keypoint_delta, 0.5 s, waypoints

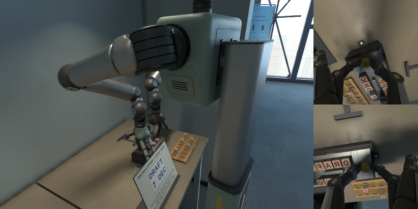R -16 561 917, 0 100 0, 52 0 85, 20, tips 0 -20 144, 23 95 136, 0 18 146, -23 96 135. L -92 562 768, 0 100 0, -58 0 81, 20, tips 0 20 144, 23 -95 135, 0 -18 146, -23 -95 135. Base. Camera 1423, -1 37 93, 100 3 0

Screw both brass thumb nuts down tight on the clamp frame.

R500500501498500534506499466t500510497i500493505m500485495r500493505 L501500499534499490466499510t500492497i500511507m500515495r500514508
